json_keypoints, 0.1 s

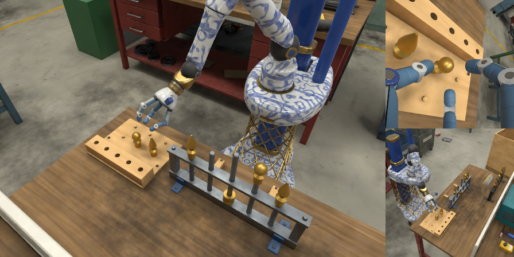R 549 -317 104, 76 -30 -57, -16 -95 29, 49, tips 0 -32 146, 28 16 146, -28 16 147. Base. Camera 1081 214 777, -61 -38 -69, -53 85 0
{"arm": {"points": [457.0, -280.4, 172.7, 554.0, -284.1, 94.2, 543.1, -349.0, 113.8], "thumb": [0.0, -32.1, 146.4], "index": [28.1, 16.0, 146.2], "middle": [-28.2, 16.3, 146.5]}, "base": [0.0, 0.0, 0.000]}

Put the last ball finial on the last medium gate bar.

{"arm": {"points": [463.4, -291.7, 161.6, 560.1, -294.3, 82.7, 549.8, -359.4, 102.0], "thumb": [0.0, -32.2, 146.4], "index": [28.3, 16.0, 146.1], "middle": [-27.8, 16.2, 145.9]}, "base": [0.0, -0.1, 0.000]}
